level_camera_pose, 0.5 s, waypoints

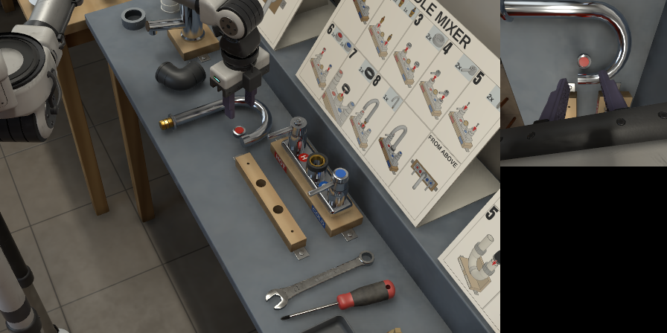R -18 1020 998, -1 100 0, 75 1 66, 42. Base. Camera 1108, 0 77 64, 100 0 0
R496755499499600500575501566042 B500500500

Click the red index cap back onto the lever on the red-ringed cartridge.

R495774501499600500568501573042
